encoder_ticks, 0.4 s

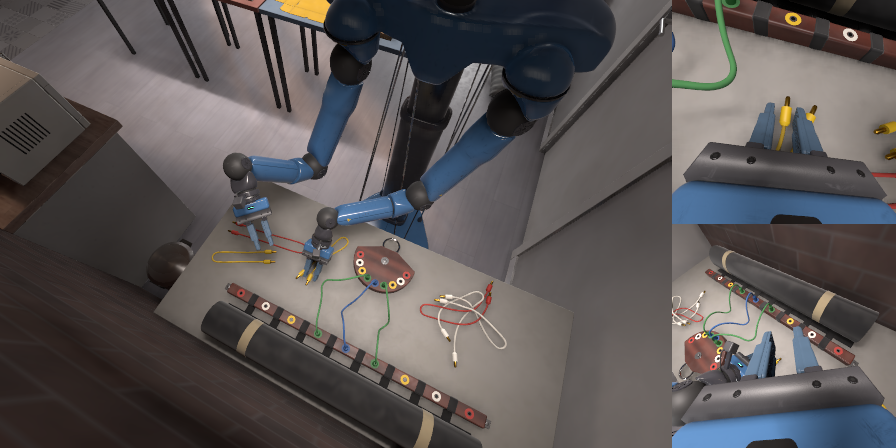R joints 25 20 118 52 -104 139, 571 -256 271, 58 58 -58, 71 -71 0, 27. L joints -50 19 76 -37 -68 -123, 543 -143 25, 70 2 -71, 3 -100 0, 27. Torso joints 676. Base. Camera 772 80 1080, -38 -20 -90, -43 90 -1
2333,2273,3385,2642,868,3629,27,1480,2268,2914,1632,1271,653,27,676,0,0,2048

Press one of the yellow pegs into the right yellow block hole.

2333,2273,3385,2642,869,3629,27,1479,2267,2901,1628,1283,662,0,676,0,0,2048
